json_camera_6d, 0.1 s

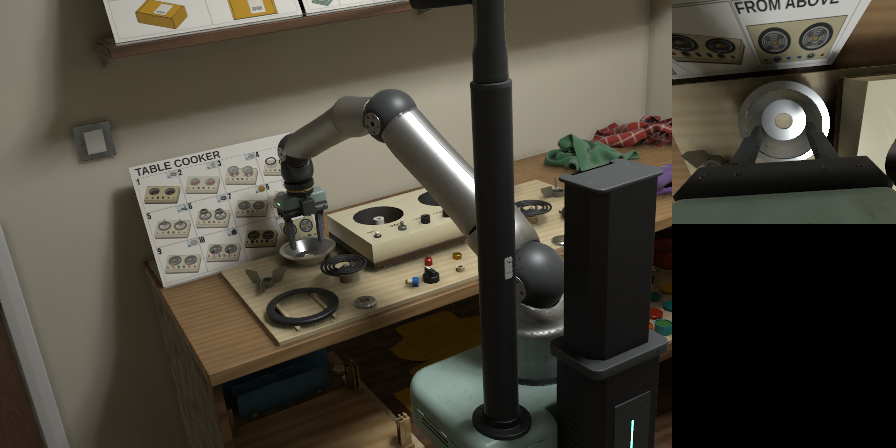R -70 39 1669, 11 92 36, 90 -25 36, 62. Base. Camera 690, -11 -93 -36
{"arm": {"position": [-0.070, 0.039, 1.669], "rotation": [-0.427, -0.285, 0.858, 0.897, -0.251, 0.363], "gripper": 0.062}, "base": [0.000, 0.000, 0.000]}

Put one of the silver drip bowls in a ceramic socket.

{"arm": {"position": [-0.068, 0.052, 1.674], "rotation": [-0.428, -0.285, 0.858, 0.897, -0.252, 0.364], "gripper": 0.062}, "base": [0.000, 0.000, 0.000]}
